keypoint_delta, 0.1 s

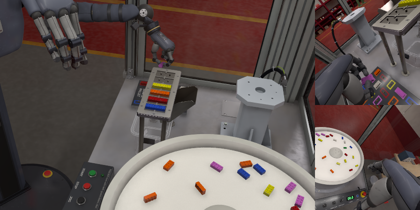R -153 341 587, 0 100 0, 68 0 -73, 96, tips 15 -12 123, 21 106 124, 4 106 125, -13 107 122, -28 104 102. L 66 815 1282, -1 98 -18, -86 8 50, 4, tips 17 -33 107, 19 -59 108, 7 -45 63, -10 -42 56, -22 -42 51. Base. Camera 1721, 4 62 78, 100 -6 0

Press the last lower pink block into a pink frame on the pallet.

R500500500 L507540519498498497493501507t500492496i501509495m500500500r500500500l500500500 B500500500
